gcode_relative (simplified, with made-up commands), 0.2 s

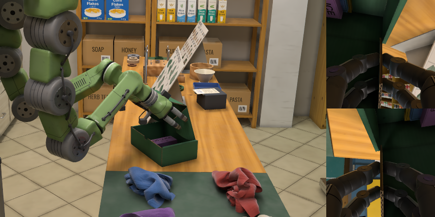R 567 -76 992, 76 -6 -64, 11 99 4, 0, tips 18 -4 146, 18 7 146, -18 7 146, -18 -5 146. L 561 124 991, 76 10 -64, -17 99 -4, 0, tips 18 6 145, 18 -6 146, -18 -7 146, -18 5 145. Base. Camera -312 -1418 1592, 49 81 -33, 86 -50 3

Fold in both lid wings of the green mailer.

T1 G91 G1 X-8.3 Y-1.0 Z-9.4 A0.0 B-7.3 C0.4 S0.0
T2 G91 G1 X-8.3 Y0.1 Z-9.4 A0.1 B-7.4 C-0.4 S0.5
